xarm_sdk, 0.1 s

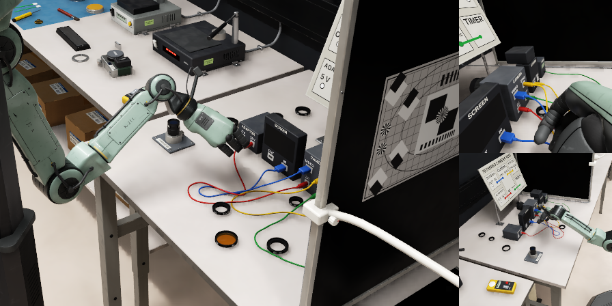R 452 -478 112, 49 -45 -74, -67 -74 0, 8, tips 22 36 128, 24 74 130, 8 52 89, -13 48 80. Base. Camera -1091 -648 1098, 83 10 -55, 15 -99 5
arm.set_servo_cartesian([452.4, -478.1, 111.5, -179.8, -41.9, -42.5])
arm.set_gripper_position(62)
arm.move_thumb(22.4, 35.6, 128.3)
arm.move_index(23.9, 73.9, 130.1)
arm.move_middle(8.2, 52.4, 89.4)
arm.move_ring(-13.4, 48.4, 80.0)
base.move(0.0, 0.0, 0.0)

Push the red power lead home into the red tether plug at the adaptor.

arm.set_servo_cartesian([489.1, -464.0, 83.5, -179.9, -37.9, -45.0])
arm.set_gripper_position(50)
arm.move_thumb(22.4, 37.0, 128.3)
arm.move_index(23.6, 73.3, 130.3)
arm.move_middle(7.7, 52.4, 89.6)
arm.move_ring(-13.4, 48.3, 78.5)
base.move(0.2, 0.0, 0.0)
